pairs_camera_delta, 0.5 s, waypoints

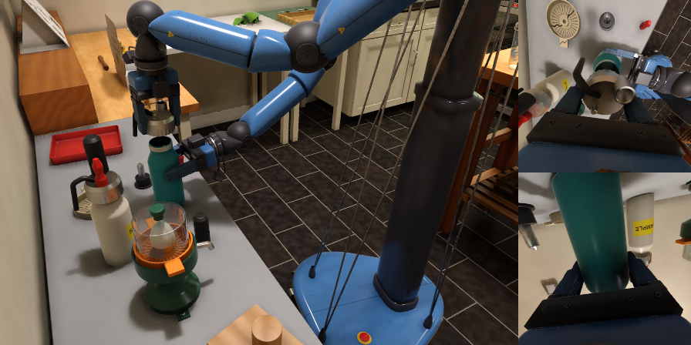R -235 -14 982, -82 39 -41, 56 45 -69, 75. L -227 -112 901, -3 83 55, 82 -30 49, 69. Base. Camera 640, -1 -83 -55

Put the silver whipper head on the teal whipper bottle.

R: position x=+0 y=+0 z=+0 rotation rx=+0.3 ry=+0.1 rz=+0.0 grip=-10 | L: position x=-7 y=+2 z=+17 rotation rx=-0.1 ry=+2.2 rz=-0.9 grip=-10
